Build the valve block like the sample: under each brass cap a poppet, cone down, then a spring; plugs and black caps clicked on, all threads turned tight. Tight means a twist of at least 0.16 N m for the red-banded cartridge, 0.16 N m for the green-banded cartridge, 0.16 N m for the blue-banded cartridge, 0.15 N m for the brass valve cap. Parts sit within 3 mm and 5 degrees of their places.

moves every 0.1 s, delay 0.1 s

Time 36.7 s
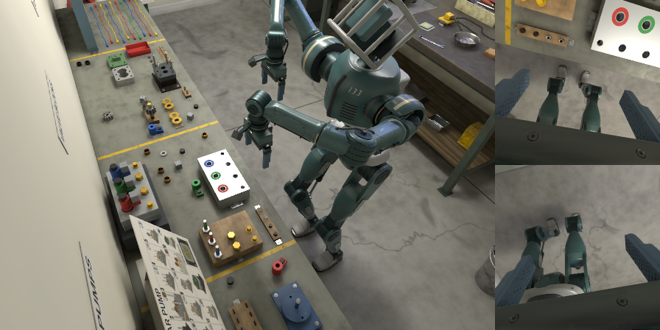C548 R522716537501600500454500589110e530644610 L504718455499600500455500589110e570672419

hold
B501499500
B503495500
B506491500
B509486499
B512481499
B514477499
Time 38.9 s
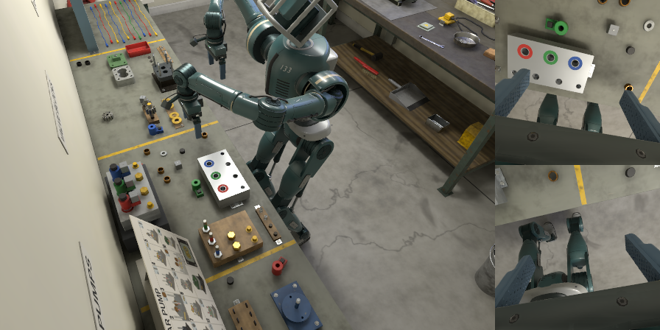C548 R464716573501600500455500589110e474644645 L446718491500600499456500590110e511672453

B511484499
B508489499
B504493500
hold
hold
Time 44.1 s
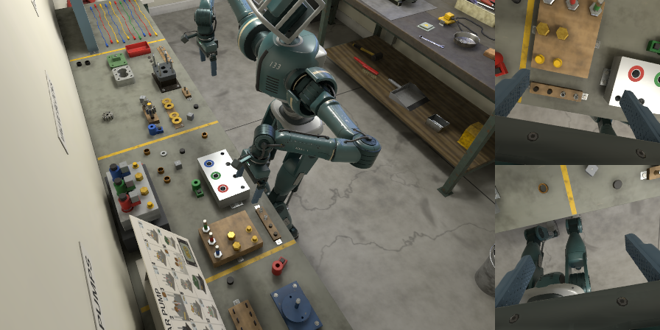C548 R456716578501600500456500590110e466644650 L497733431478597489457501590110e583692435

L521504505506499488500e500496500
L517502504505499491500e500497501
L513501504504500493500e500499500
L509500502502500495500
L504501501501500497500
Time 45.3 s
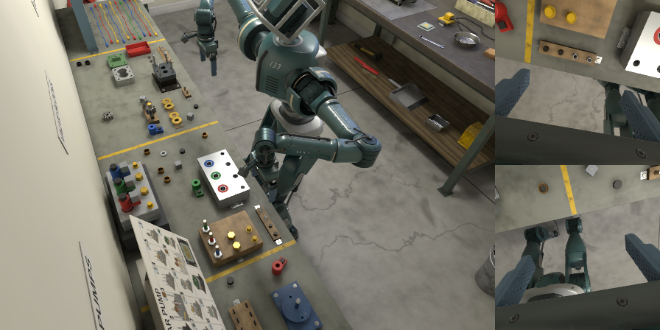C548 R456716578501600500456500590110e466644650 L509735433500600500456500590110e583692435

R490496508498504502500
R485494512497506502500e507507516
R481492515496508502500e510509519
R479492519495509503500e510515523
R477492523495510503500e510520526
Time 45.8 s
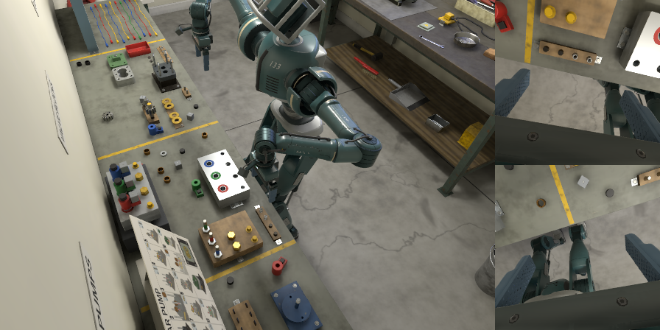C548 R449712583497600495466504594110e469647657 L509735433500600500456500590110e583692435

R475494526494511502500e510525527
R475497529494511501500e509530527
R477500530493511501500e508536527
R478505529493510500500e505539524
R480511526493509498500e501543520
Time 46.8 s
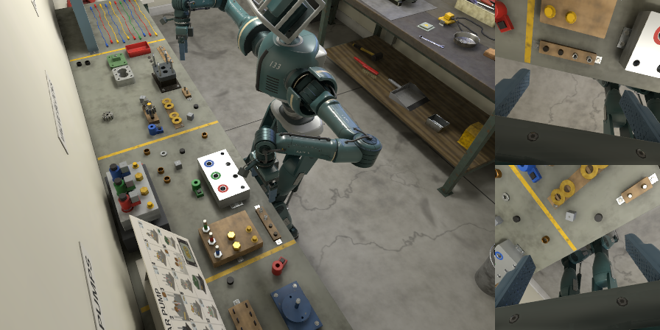C548 R426721606498596471496528596110e471689679 L509735434500600500456500590110e583692435

R490526483499494495500e472541481
R490522475501492496500e469532476
R492520470503491498500e467526470
R493515467505490500500e468518468
R495512467506489501500e469511465
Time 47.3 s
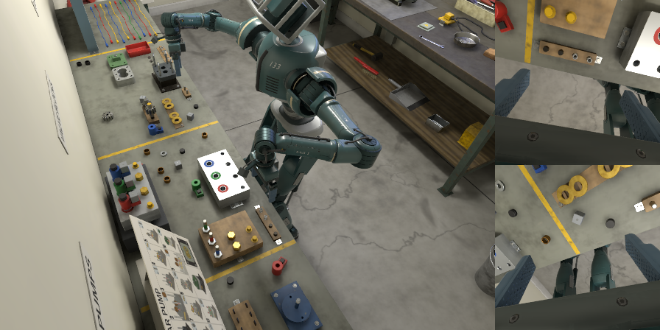C548 R420734594508596473485528595110e455709668 L509735433500600500456500590110e583692435

R495507468507489502500e472506466
R496504470508490503500e474500465
R497501472508490504500e478496468
R498499475508491504500e481494470
R498498479507493505500e485493474
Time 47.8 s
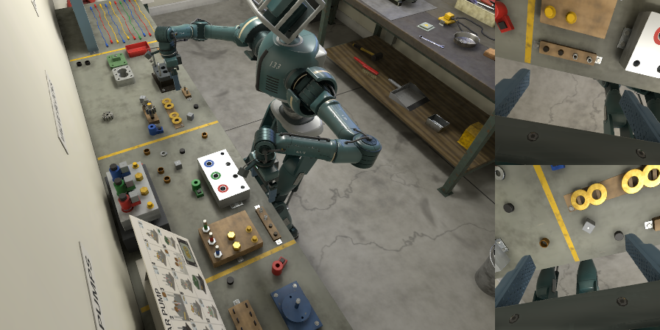C548 R418736577507599489465513593110e440711649 L509735433500600500456500590110e583692435

R498498483506494505500e489493480
R498497487505495504500e491492482
R499497491504497503500e494494488
R499498495502498502500
R500500498501499501500
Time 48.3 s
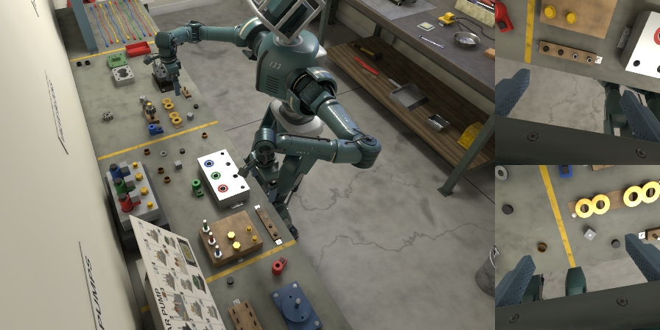C548 R417735570500600500456501590110e434707638 L509735433500600500456500590110e583692435

R500500500
hold
hold
L502512498500500500460
L505525496500500500460
L508537493501500500460
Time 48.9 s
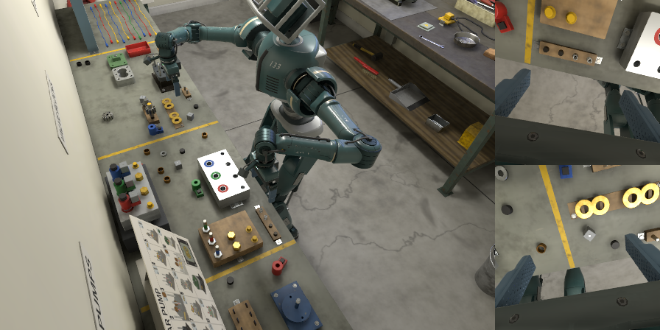C548 R417735570500600500456500590110e434707637 L509737433500600500456500590104e584693435

L510545491500500501460
L511550491500500501460
L510550491500500500460
L509548491500500500460
L509545492499500500467
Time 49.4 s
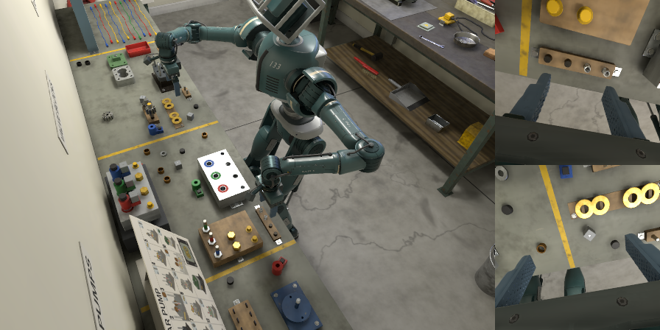C548 R417735570500600500456500590110e434707637 L514761429500600501456499590059e589699437

L507536495
L503525497
L501513499500500501500
hold
hold
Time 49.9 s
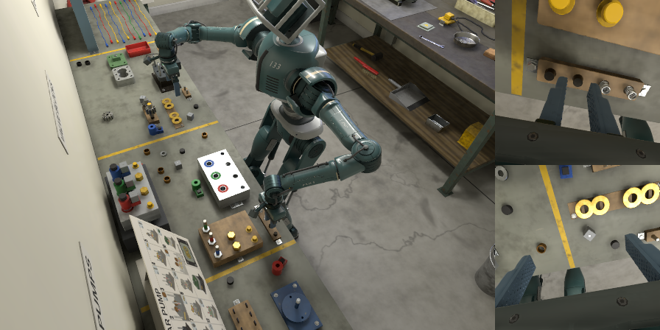C548 R417735570500600500456500590110e434707637 L517779426500600500456500590026e588699437

hold
L500505500
L501511501500500499500
L502513501
L501512501
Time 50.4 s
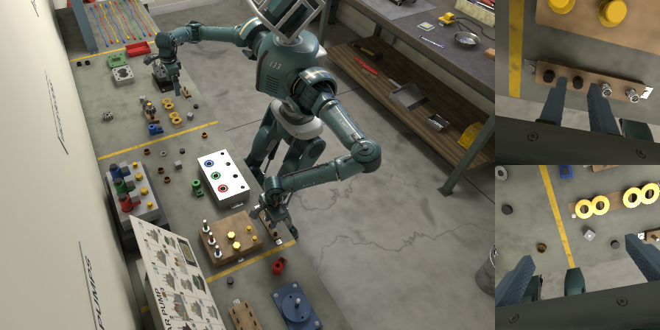C548 R417735570500600500456500590110e434707637 L517781426500600500456500590026e587699436

L500507500
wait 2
L500500500
R500500500500500500460 L500500500500500500474
R500500500500500500460
R500500500500500500460
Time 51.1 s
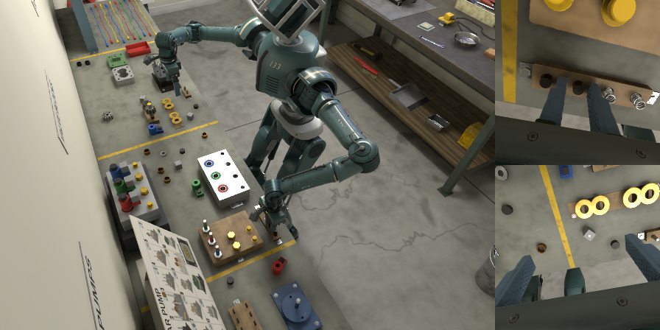C548 R417735570500600500456500590110e434707637 L517784426500600500456500590026e586699436

R500500500500500500460
R500500500500500500460
hold
hold
hold
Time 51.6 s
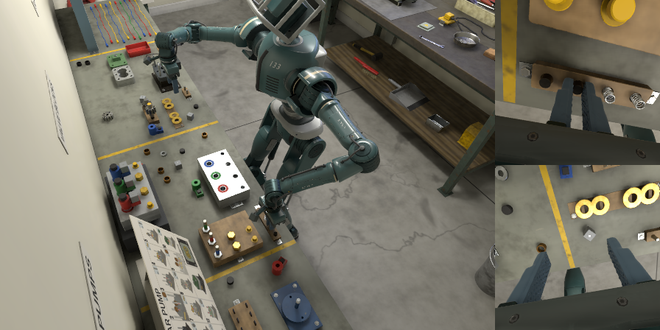C548 R417735570500600500456500590065e434707637 L517784426500600500456500590012e586699436

hold
hold
R498501499500501500500 L500499500
R489506494500508500500e498496496 L500492500
R478513489500514500500e496490492 L499484500
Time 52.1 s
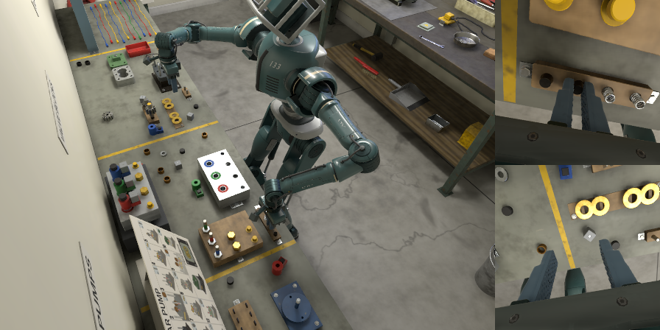C548 R416736569500600500458500591052e434707637 L517784426500600500456500590011e586699436

R466521483500516500500e494483487 L499477500
R458528480500516500500e493491479 L498473503
R457533479499515500500e493504472 L489473517
R459538480499514501500 L479475534
R466543484500515501500 L473481544
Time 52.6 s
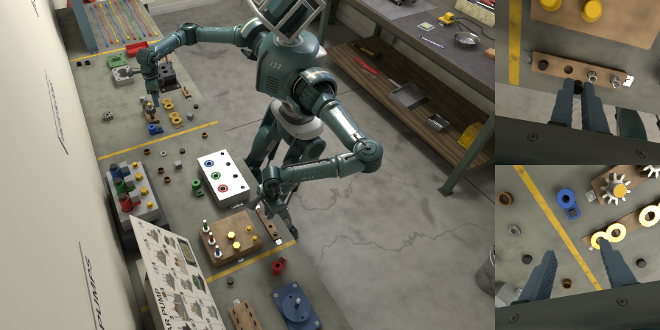C548 R397750559501600500486501599052e431704627 L514770432500600500456500590011e588700437

R475546488500515500500 L470487548
R487543493500509501500 L469491549e459490488
R496538498500503501500 L469493549e455492491
R500529500 L469495550501499500500e448489494
R501521500 L468495550e443487498
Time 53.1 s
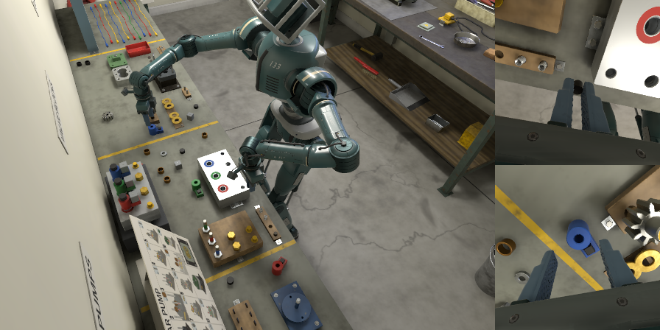C548 R388772555501600500503500600052e430712616 L498764458500600500456500590011e568693431

R500511500 L468497549e440489503
L469500549e440491508
L470503548500500501500e440493514
L471506546
L478510535
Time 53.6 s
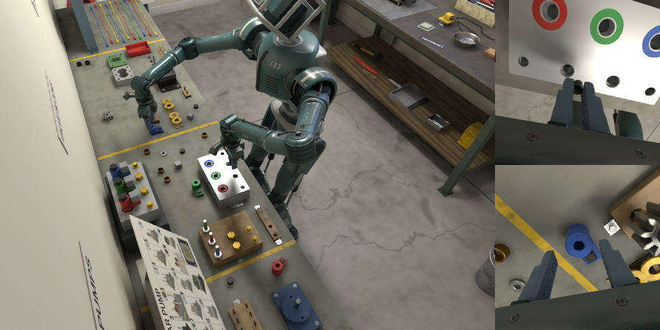C548 R387776555500600500503500600052e431715616 L480764485500600500456500590011e535687434

L486513521
L493508509
hold
L500500500
hold
L501501500
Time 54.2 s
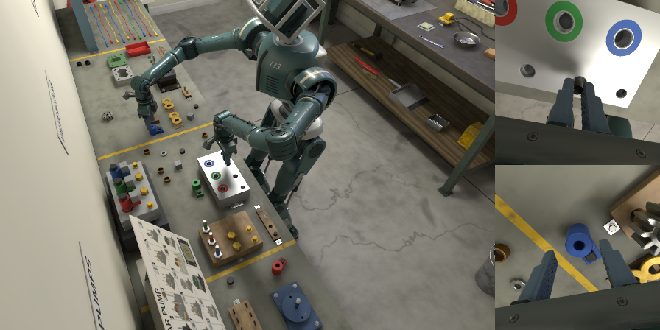C548 R388776555500600500503500600052e431714616 L475768494500600501456499590011e522689439

L503504503499500500500
L504507505499500501500
L503505504499500501500
L501501502
hold
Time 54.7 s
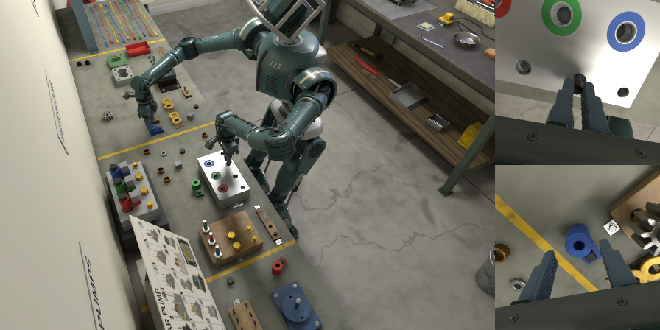C548 R388776555500600500503500600052e431714616 L476770495499600499456500590011e521690440

hold
L499502499
L499505499
L500510500
L500513500
L500509500
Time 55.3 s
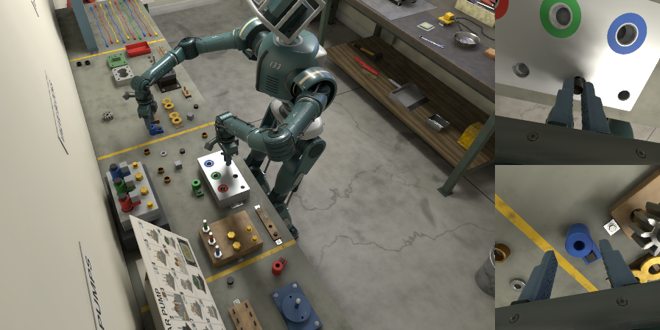C548 R388776555500600500503500600052e431714616 L476772495499600499455500590011e520691440

hold
hold
L500500500500500500515
hold
hold
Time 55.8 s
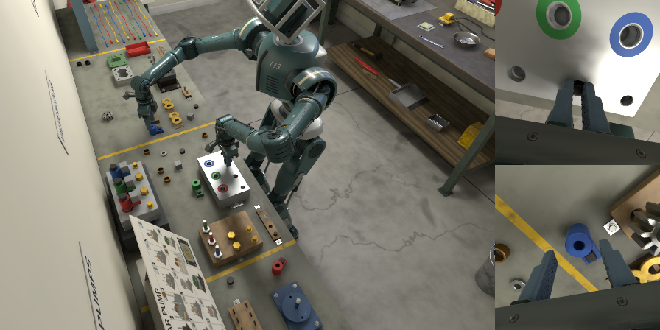C548 R388776555500600500503500600052e431714616 L476775495499600499455500590016e519692440

hold
L500499500
L500494500
L502488498
L511484484
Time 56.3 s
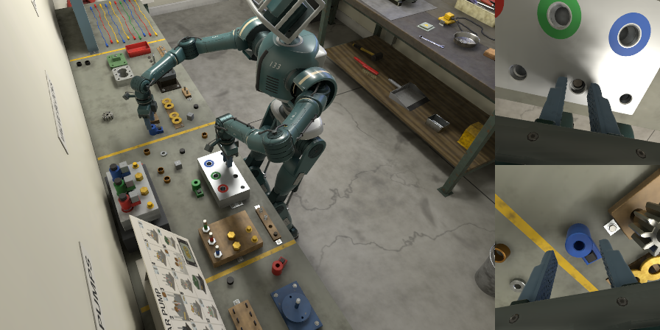C548 R387776555500600500503500600052e431715616 L476773495499600499455500590026e520692440

L521483468e541489483
L527489458e552493482
L530496455e558501484
L530501453501500499500e561506488
L530504453
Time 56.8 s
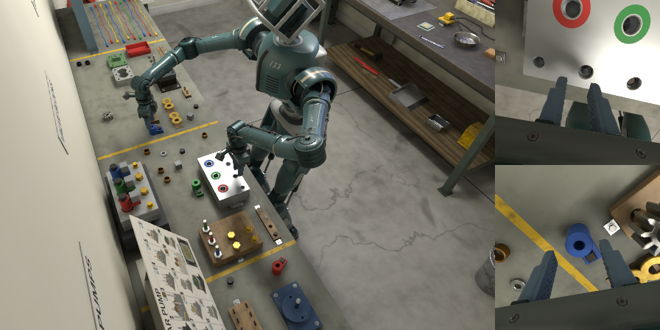C548 R387776555500600500503500600052e431714616 L489767476499600499456500590026e542689432

L530507454
L530509455
L529512456
L526515460
L518517470500501499500
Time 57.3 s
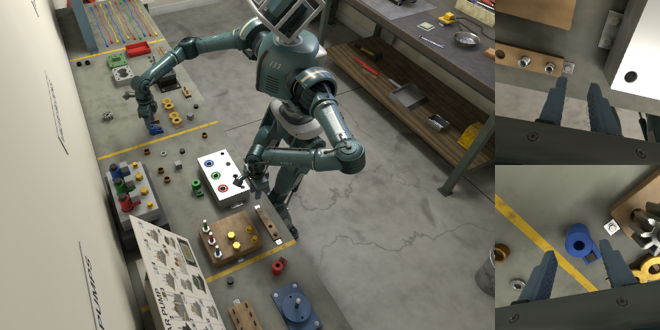C548 R388776555500600500503500600052e431714616 L505772451499600500455500589026e573695432

L511517483
L505511493
L501504498
hold
hold
L500505500
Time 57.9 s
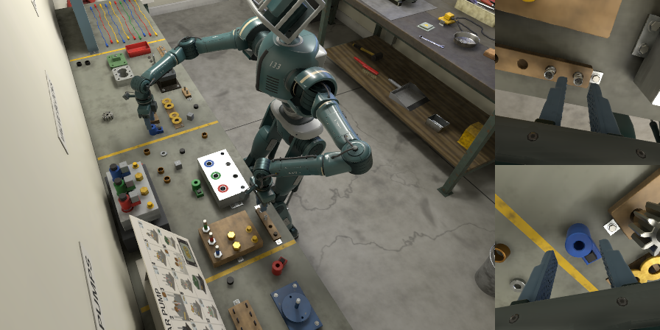C548 R388776555500600500503500600052e431714616 L509778444500600500456500590026e579697433

L499510500
L499513500
L500513500
L500509500
hold
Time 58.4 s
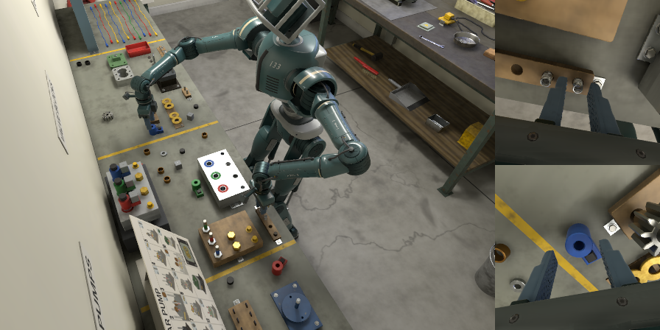C548 R387776555500600500503500600052e431714616 L509783444500600500456500590026e577698433

hold
hold
L500500500500499500474
hold
hold
hold
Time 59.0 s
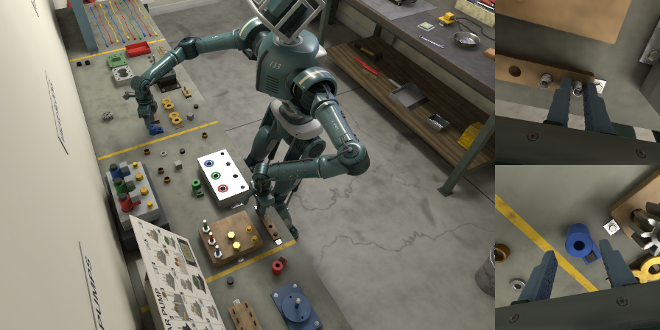C548 R388776555500600500503500600052e431714616 L509784444500600500455500589013e577698433

hold
hold
L500496500
L500488500
L500480500
L500474501
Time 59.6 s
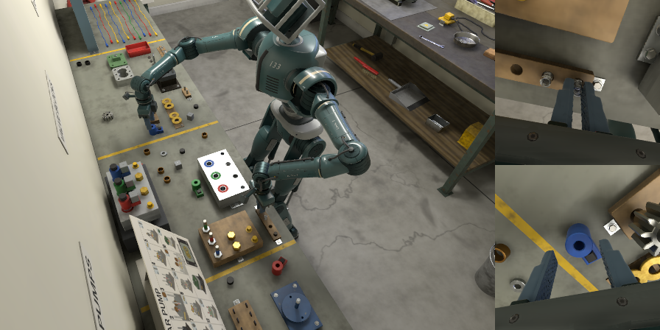C548 R387776555500600500503500600052e431714616 L509781444500600500455500590011e578698433

L494472509
L484472523
L476476536500500501500
L472483543
L471489546500500500500e449486494
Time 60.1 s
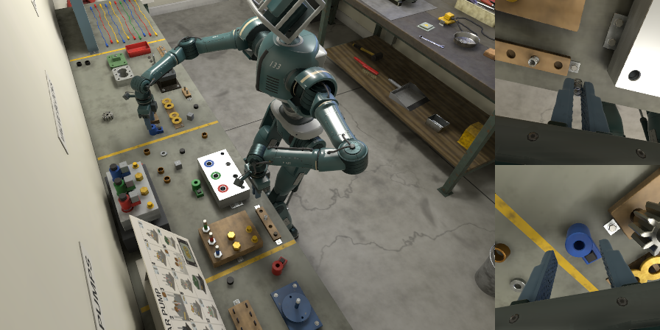C548 R388776555500600500503500600052e431714616 L503767453499600500455500589011e574695432

L470493547
L469495547500500501500
L469497548500500501500
L470501547e438494514
L471505545500500501500e442496518
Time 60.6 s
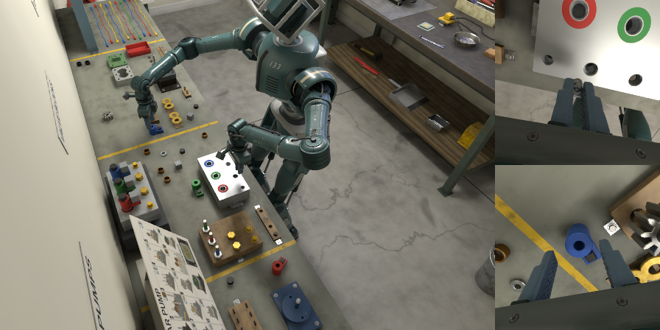C548 R388776555500600500503500600052e431715616 L486763479499600499455500590011e543690432

L477510536
L485515522500500501500
L493514510
L498508503
hold
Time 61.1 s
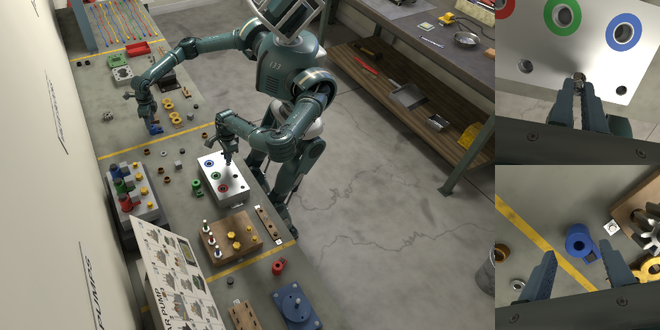C548 R387776555500600500503500600052e431715616 L476769495498600499455500589011e521691439

hold
hold
L501502500
L501505500
L501508499
L500509499
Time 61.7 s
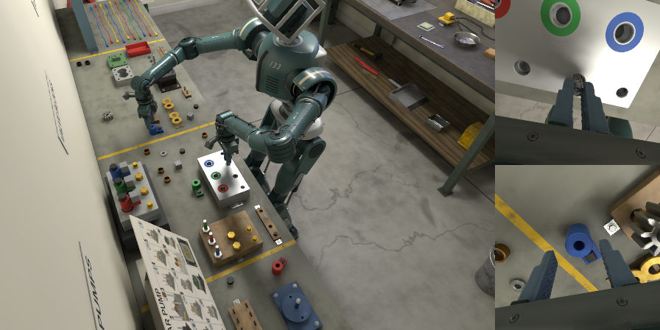C548 R388776555500600500503500600052e431715616 L476770496498600499455500589011e521692439

L500508500
L500506500
hold
hold
hold
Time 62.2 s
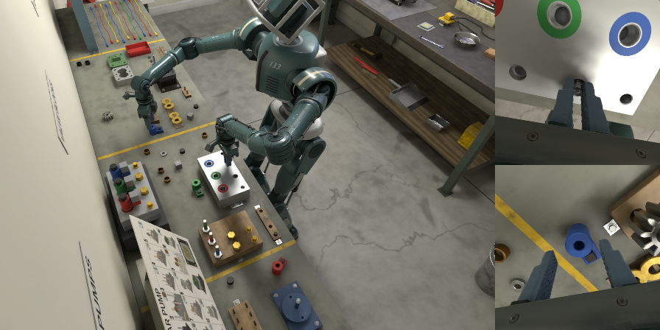C548 R388776555500600500503500600052e431715616 L476774495498600499455500589011e520694439

L500500500500500500531
hold
hold
hold
hold
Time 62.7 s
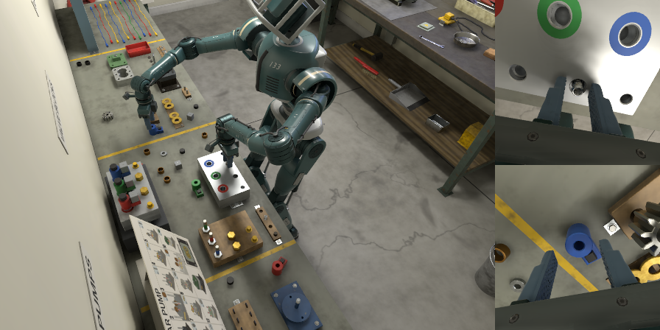C548 R388776555500600500503500600052e431715616 L476774495498600499455500589033e521694439

hold
L500494500
L500479500
L500469494500493499500
L501473478500477499500e520485492
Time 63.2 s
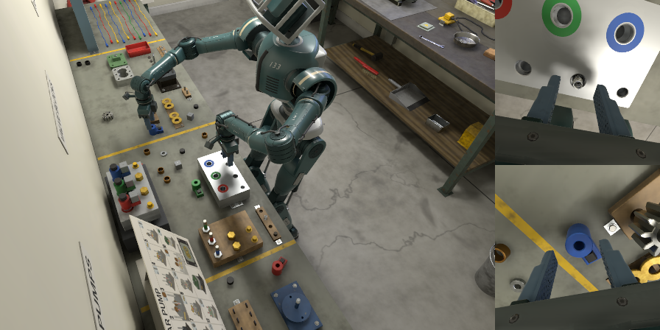C548 R387776555500600500503500600052e431715616 L476768495498600499454500589042e521692439

L503483462500466500500e532491487
L504491451501468500500e539498486
L503496446501473500500e539502488
L503499445500477500500e535505491
L503500445500479500500e530504494
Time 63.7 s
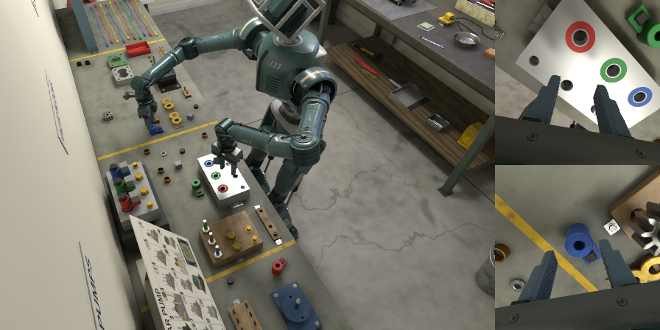C548 R388776555500600500503500600052e431715616 L478761471499600500415499553042e538688433

L504502445500480500500e526503496
L504503444500480500500
L504504445500480499500
L504506445499480499500
L503507446499479500500
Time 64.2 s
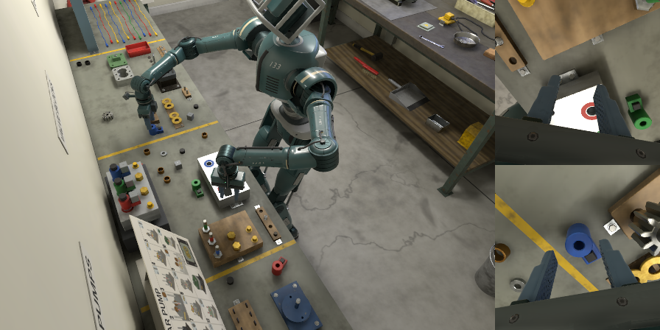C548 R388776555500600500503500600052e431715616 L480762441500600501401500517042e552691431

L503509446499477500500
L503511448500474500500e497502500
L502513455500472500500
L501514469499474500500
L501512484499479499500
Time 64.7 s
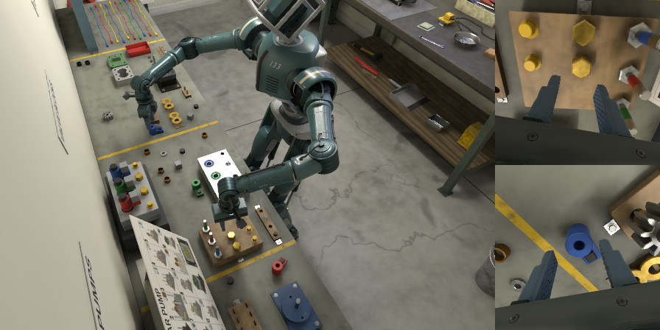C548 R387776555500600500503500600052e431714616 L481768414500600501405500469042e553693430

L500506494499489500500
hold
hold
L500505503500501500500
L500511505500502500500
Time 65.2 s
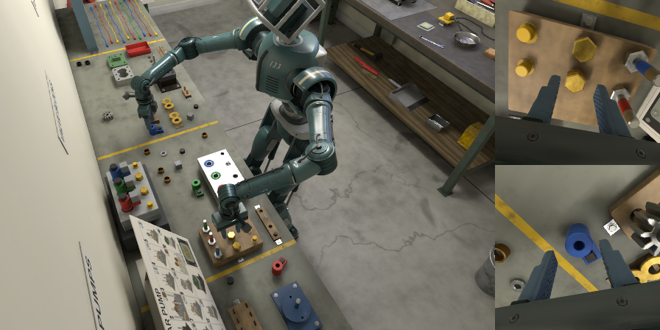C548 R388776555500600500503500600052e431714616 L482771411500600500410500456042e551695430

L500517504
L500519501
L500512500
L500504500
hold
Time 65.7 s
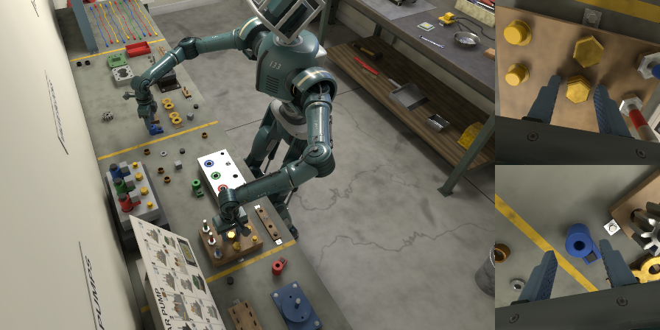C548 R388776555500600500503500600052e431714616 L482778412500600500409500457042e550697430

hold
L500500500500500500460
L500500500500500500460
L500500500500500500461
hold
hold
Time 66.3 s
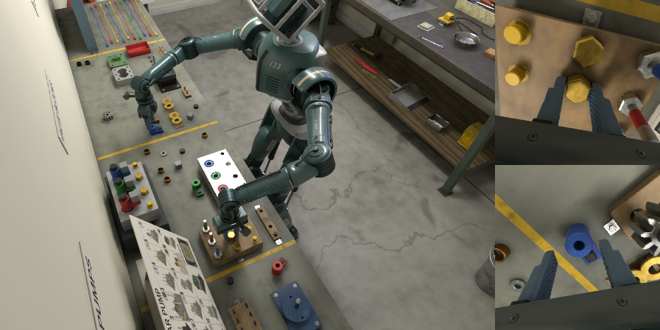C548 R388776555500600500503500600052e431714616 L482778412500600500409500457029e550697430

hold
L500491500
L500475500
L499466511500507500500
L498468532500520500500e509487500
L497475549500525500500e505489500
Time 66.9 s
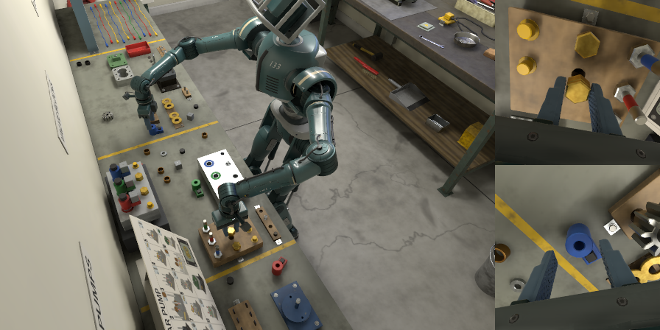C548 R388776555500600500503500600052e431714616 L481769414500600500408500461029e553695430

L496483557501522500500e501491501
L496488560501518500500
L496490561500516500500
L496491562500515500500
L496493562501515500500
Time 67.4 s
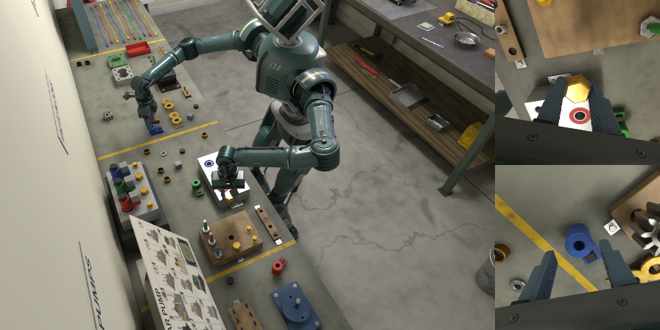C548 R387776555500600500503500600052e431715616 L479760444499600499400499500029e553690431

L496496561501515500500e473491504
L496497561500515500500
L497499561500517500500
L497502561500519500500
L496506551500520500500
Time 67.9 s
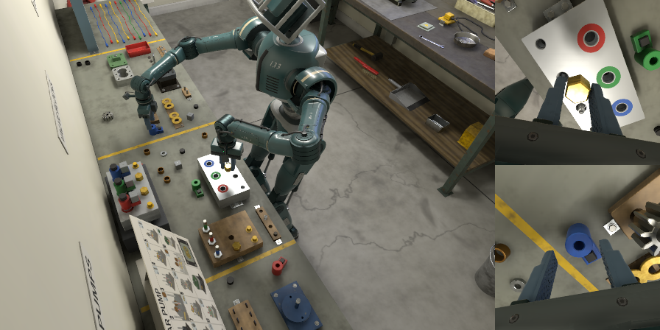C548 R388776555500600500503500600052e431714616 L478758478499600499404499529029e536687434

L498510537501520500500
L499509521501516500500e482500509
L500505508e492500504
Le499501500
hold
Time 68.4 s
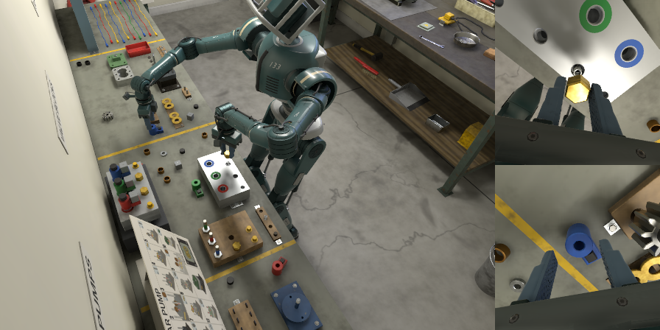C548 R388776555500600500503500600052e431714616 L476761496499600499417499556029e522687439

hold
hold
L499511500499501500500
L499521500499502501500
L500520500
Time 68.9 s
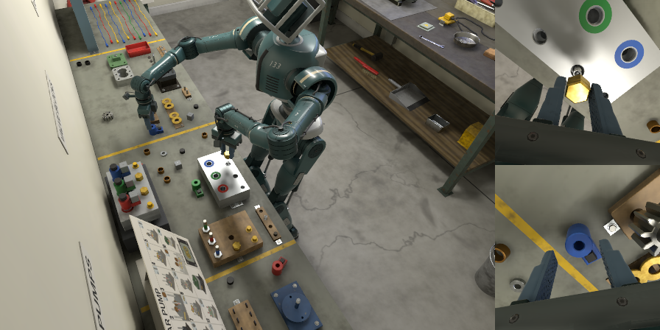C548 R388776555500600500503500600052e431714616 L476763496499600499417500556029e522688439

L500514500
L500511500
L499509500
L500506500
L500503500500504500500
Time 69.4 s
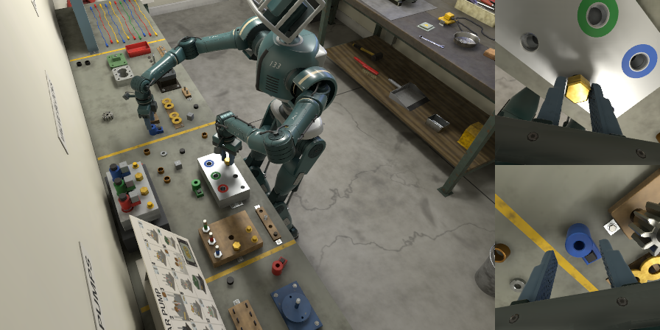C548 R388776555500600500503500600052e431714616 L476772496498600499418499557029e520693439

L500502500500525500500e499497501
L500502500500547500500
L500502500500556499500
L500501499500558499500e499495501
L500501499500559499500
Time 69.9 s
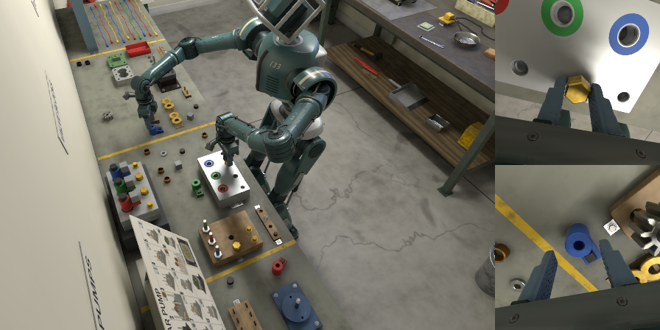C548 R388776555500600500503500600052e431714616 L476772496498600499462500592029e520692440

L500501499499559499500
L500501499499558499500e498494501
L500501498499559499500
L500501498499559499500
L500501498499558499500e498496502
